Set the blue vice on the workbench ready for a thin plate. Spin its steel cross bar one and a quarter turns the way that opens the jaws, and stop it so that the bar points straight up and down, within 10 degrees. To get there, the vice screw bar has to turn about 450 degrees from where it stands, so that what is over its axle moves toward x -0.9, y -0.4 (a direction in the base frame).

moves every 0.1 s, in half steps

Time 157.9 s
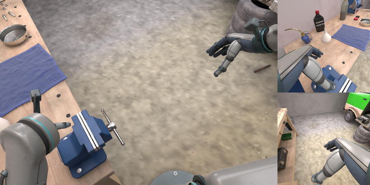C559 R559609344447583483507524597093t515490622i521603619m504605623r487605619l472601598e667564302 L432623292513588546596477517093t515510622i521397619m504395623r487394619l472398598e457611195

hold
Rt507504501i500503499m500501500
Rt534523501i501509496m500510498r500504498
Rt556553489i503523487m500522492r498514493l497504497
Rt552579469i505530479m500531485r497523486l494509493
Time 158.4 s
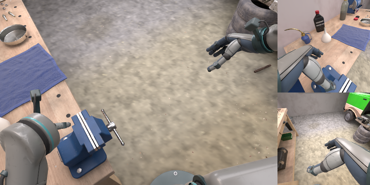C559 R559609344447583483507524597089t548510623i522614615m504615621r487610617l471602598e667564302 L432623292513588546596477517093t515510622i521397619m504395623r487394619l472398598e457611195

Rt516587455i504526478m501530481r496529478l491515487
Rt488565462i503515485m501520485r497520483l491515485
Rt479536479i501503497m500511491l495506493
Rt487512494i500498503m500504497r499505494l498502498
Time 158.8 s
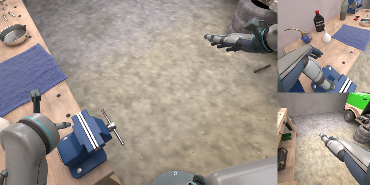C559 R559609344447583483507524597029t564598577i527639594m505645602r483638597l461618584e667564302 L432623292513588546596477517093t515510622i521397619m504395623r487394619l472398598e457611195

Rt492499505i501492508m500478516r500493506l500498502
Rt491489513i502487512m500424520r502451523l502478515
Rt484483516i502479516m501392487r506404506l511438515
Rt478481515i502484511m501409457r508403473l517420490
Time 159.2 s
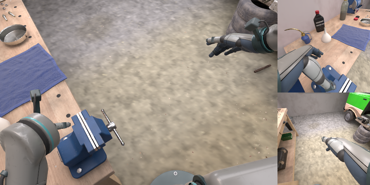C559 R559609344447583483507524597004t553594586i528628605m504599624r485611614l462606594e667564302 L432623292513588546596477517093t515510622i521397619m504395623r487394619l472398598e457611195

Rt482489506i501488507m501455458r501435455l516435469
Rt490496499i500492504r500476467
Rt497498498m500497491r502495487l506493484
Rt499497500m500498493r501499497
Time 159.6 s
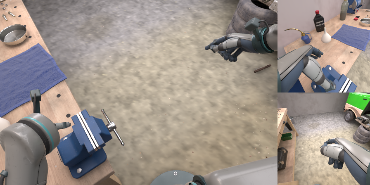C559 R559609344447583483507524597000t533581593i529611615m505530579r491527575l480529571e667564302 L432623292513588546596477517093t515510622i521397619m504395623r487394619l472398598e457611195

R490506502501496502500r501499497l501499497
R476516504503490507500r500499497l502500497
R458532508506484513500r500499497
R440546512507478516500r500499497l501500497
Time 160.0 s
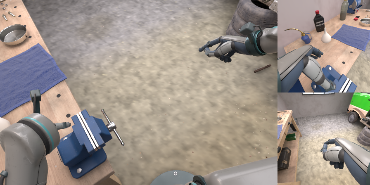C559 R554613345445581481499522598000t533578594i529610616m505529574r492526572l481529567e665565305 L432623292513588546596477517093t515510622i521397619m504395623r487394619l472398598e457611195

R429556513511474519500r500500497
R425562510512472521500l501500498
R428566506510472522500
R430568501510472522500r500500499l501500499
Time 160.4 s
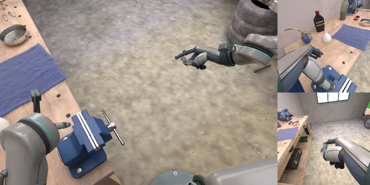C559 R538626347438574475476513596000t533578595i529610616m505529574r492526569l481529565e657570315 L432623292513588546596477517093t515510622i521397619m504395623r487394619l472398598e457611195

R430572497510472522500
R432572491510472522500
R434572486512472521500
R436572481512472521500
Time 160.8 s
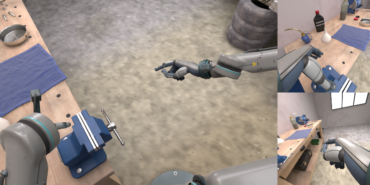C559 R522641345433566466455500589000t533578595i529610616m505529574r492526568l481529564e647583326 L432623292513588546596477517093t515510622i521397619m504395623r487394619l472398598e457611195

R439568477510472522500
R441564472510472522500
R444558468510474522500
R447556465510474522500
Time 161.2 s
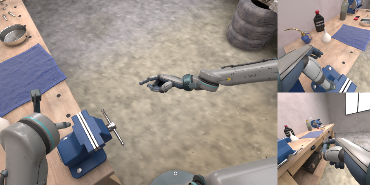C559 R509655339432559456438485577000t533578595i529610616m505529574r492526568l481529564e638603329 L432623293513588546596477517093t515510622i521397619m504395623r487394619l472398598e457611195

R448552462510472522500
R449546461510472522500
R450542459512474521500
R453534460511476519500
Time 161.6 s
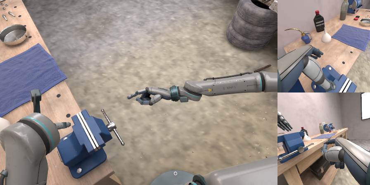C559 R498665330433552446427468561000t533578595i529610616m505529574r492526568l481529564e627619328 L432623293513588546596477517093t515510622i521397619m504395623r487394619l472398598e457611195

R462524465507480516500e450530496
R473514475505486511500e463516497
R485508487502492505500
hold
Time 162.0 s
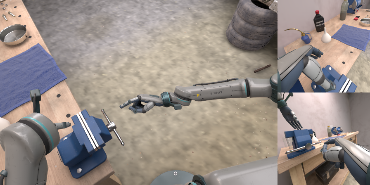C559 R492668324436548441424459550000t533578595i529610616m505529574r492526568l481529564e618624327 L432623292513588546596477517093t515510622i521397619m504395623r487394619l472398598e457611195

hold
hold
hold
R481506491
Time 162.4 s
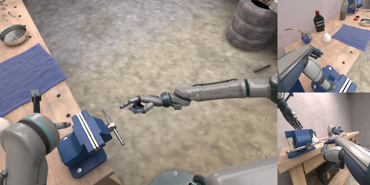C559 R491668324435548441424459550000t533578595i529610616m505529574r492526568l481529564e618624327 L432623292513588546596477517093t515510622i521397619m504395623r487394619l472398598e457611195

R463512482
R452516476
R450518477
R452516476
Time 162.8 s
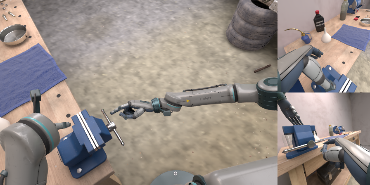C559 R481672319436548440423459550000t533578595i529610616m505529574r492526568l481529564e610628325 L432623292513588546596477517093t515510622i521397619m504395623r487394619l472398598e457611195

R458512480
R462502484
R467488491
R484468494
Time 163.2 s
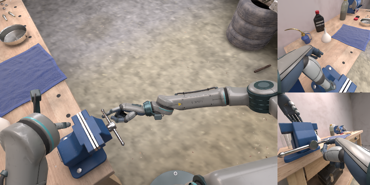C559 R473671316436548440423460550000t533578595i527608617m505529574r492526568l481529564e602629324 L432623292513588546596477517093t515510622i521397619m504395623r487394619l472398598e457611195

R499450494
R511440486
R519442478i503502499
R523450470i504502499
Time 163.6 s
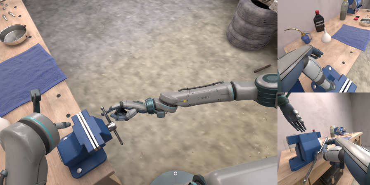C559 R476660312436548441424460551000t533578595i526609616m505529574r492526568l481529564e607625327 L432623293513588546596477517093t515510622i521397619m504395623r487394619l472398598e457611195

R527458463i504503498
R529470458i505503498
R531478453
R534490449i504499500
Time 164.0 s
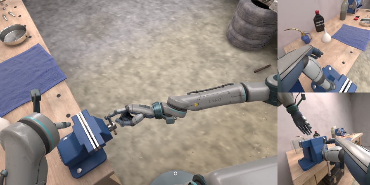C559 R483653304435548441424460551000t533578595i529614613m505529574r492526568l481529564e615625327 L432623293513588546596477517093t515510622i521397619m504395623r487394619l472398598e457611195

R536502448i504499500
R533514452i503496502
R529528458i502495502
R525538462i501494503
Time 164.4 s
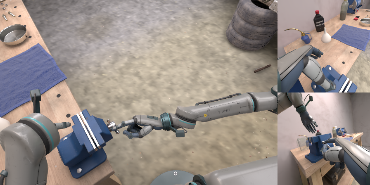C559 R489657294435548441424460550000t533578595i532615613m505529574r492526568l481529564e623632322 L432623293513588546596477517093t515510622i521397619m504395623r487394619l472398598e457611195

R521544469i500493503
R515548480i499493503
R508550490i499496502
R504548498i498496502
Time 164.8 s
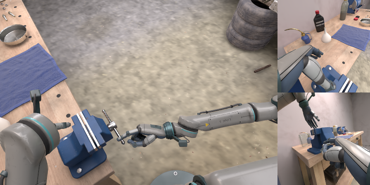C559 R492667290436548440424459550000t533578595i533612614m505529574r492526568l481529564e625639317 L432623292513588546596477517093t515510622i521397619m504395623r487394619l472398598e457611195

R498546505i498496502
R493542510i497496503
R490538516i497495503
R487534519i497496502
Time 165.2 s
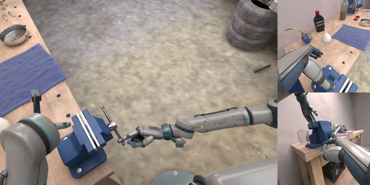C559 R490676292436548440424459550000t533578595i532609617m505529574r492526568l481529564e623642314 L433623292513588546596477517093t515510622i521397619m504395623r487394619l472398598e457611195

R485530520i496494502
R484524523
R483520525i496499501
R483518525i496501500
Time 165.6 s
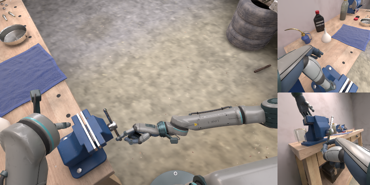C559 R487681297436548440423459550000t533578595i530604618m505529574r492526568l481529564e618642314 L433623292513588546596477517093t515510622i521397619m504395623r487394619l472398598e457611195

R483514525i496502499
R479510527i496503499
R480508529e473488512
R478504530i498504498
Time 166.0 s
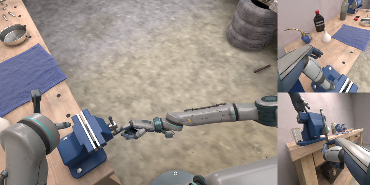C559 R483683303436548440423459550000t533578595i527605618m505529574r492526568l481529564e612641316 L433623292513588546596477517093t515510622i521397619m504395623r487394619l472398598e457611195

R477500532i499504498
R478496534
R476490535i500506497
R476482533i500507497
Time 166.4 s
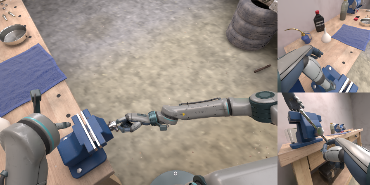C559 R478682310436548441424459550000t533578595i527606617m505529574r492526568l481529564e606638318 L433623292513588546596477517093t515510622i521397619m504395623r487394619l472398598e457611195

R477472532i501508496
R480462529
R484454523i502507497
R491446515i502507497
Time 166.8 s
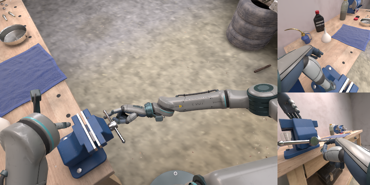C559 R474674316436548441424460550000t533578595i527611615m505529574r492526568l481529564e603632322 L432623293513588546596477517093t515510622i521397619m504395623r487394619l472398598e457611195

R498442505i503506497
R506440495i503504498
R514440483i504503498
R520448476i504503498
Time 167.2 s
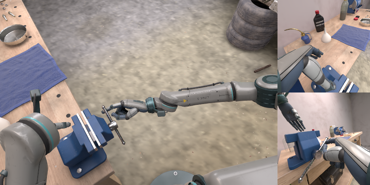C559 R476661314436548441424460551000t533578595i528614614m505529574r492526568l481529564e607626326 L432623293513588546596477517093t515510622i521397619m504395623r487394619l472398598e457611195

R523456470i504502499
R524466467i504502499
R522476470
R515486475i503499500
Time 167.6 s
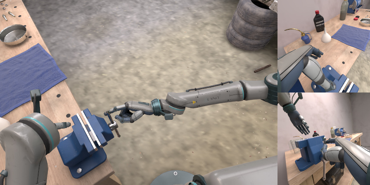C559 R481654308435548441424460550000t533578595i530617612m505529574r492526568l481529564e614624327 L432623293513588546596477517093t515510622i521397619m504395623r487394619l472398598e457611195

R510494484i502498501
R505498491i501497502
Ri501497502
Ri500496502
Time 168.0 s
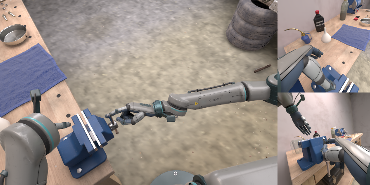C559 R482654306436548441424459550000t533578595i531615614m505529574r492526568l481529564e616625327 L432623292513588546596477517093t515510622i521397619m504395623r487394619l472398598e457611195

Ri499495502
Ri499495502
Ri498494503
R505500502
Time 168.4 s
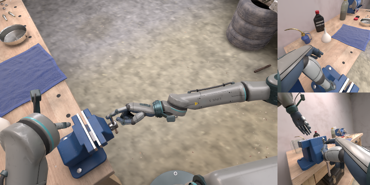C559 R482654306436548440423460550000t533578595i530610616m505529574r492526568l481529564e615625327 L432623292513588546596477517093t515510622i521397619m504395623r487394619l472398598e457611195

R512500508
R525500517i499498501
R541496527i499498501
R553492535i500501499
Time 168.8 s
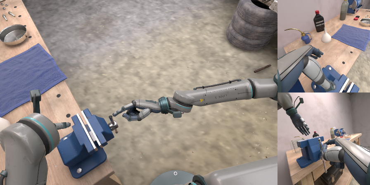C559 R489653311436548441424459550000t533578595i528607617m505529574r492526568l481529564e621622328 L432623292513588546596477517093t515510622i521397619m504395623r487394619l472398598e457611195

R558488540i500503498
R552486538
R544488528
R528492518
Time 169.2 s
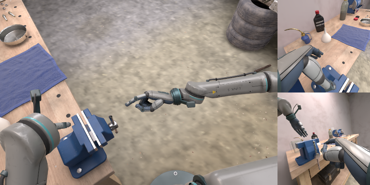C559 R500651318435548441424459550000t533578595i529610615m505529574r492526568l481529564e631616328 L432623292513588546596477517093t515510622i521397619m504395623r487394619l472398598e457611195

R510496508
hold
hold
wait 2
Rt500493507i499499501m500501505r500500501
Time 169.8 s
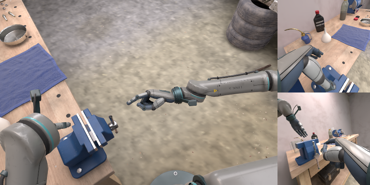C559 R501650319436548441424459550000t533578595i529610615m505529574r492526568l481529564e632615329 L432623292513588546596477517093t515510622i521397619m504395623r487394619l472398598e457611195

Rt497471522i497497502m500508522r499501515l500500505
Rt491440529i494495503m499536544r497520542l498510526
Rt488431522i494495503m499566543r496559551l493539540
Rt487440508m499566526r497574535l489562531
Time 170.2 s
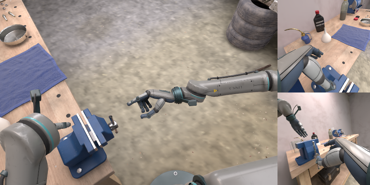C559 R500650319436548441424459550040t526527624i523606618m505560617r489544609l478538590e632615329 L432623292513588546596477517093t515510622i521397619m504395623r487394619l472398598e457611195

Rt489463498r499553513l492558511
Rm500519499r500529497l500535496
Rr500512496l502513495
Rl501509496
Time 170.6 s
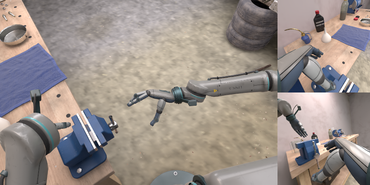C559 R500650319436548441424459550093t515491622i522604619m504604623r488602621l472596601e632615329 L432623292513588546596477517093t515510622i521397619m504395623r487394619l472398598e457611195

hold
hold
hold
hold
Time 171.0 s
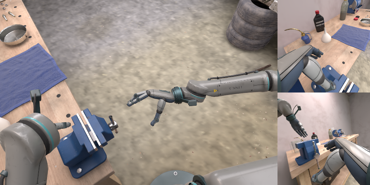C559 R500650319436548441424459550093t515491622i522604619m504605623r488606619l472602598e632615329 L432623292513588546596477517093t515510622i521397619m504395623r487394619l472398598e457611195

hold
hold
hold
hold
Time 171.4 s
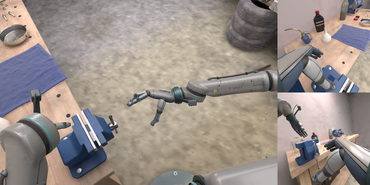C559 R500650319436548441424459550093t515491622i522604619m504605623r488606619l472602598e632615329 L432623292513588546596477517093t515510622i521397619m504395623r487394619l472398598e457611195

hold
hold
hold
hold
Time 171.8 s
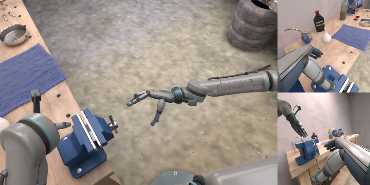C559 R500650319436548441424459550093t515491622i522604619m504605623r488606619l472602598e632615329 L432623292513588546596477517093t515510622i521397619m504395623r487394619l472398598e457611195

done
